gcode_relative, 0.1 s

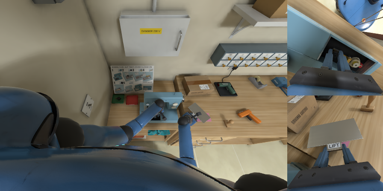R 506 -303 923, 56 -52 -65, -68 -73 0, 44. L 461 -4 864, 0 0 -100, -57 82 0, 20. Base. Head 15 57. Camera 97 17 1744, 52 14 -84, 25 -97 0

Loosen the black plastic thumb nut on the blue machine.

T1 G91 G1 X0.0 Y0.0 Z0.0 A0.0 B0.0 C0.0 S33.6
T2 G91 G1 X0.0 Y0.0 Z0.0 A0.0 B0.0 C11.7 S10.8
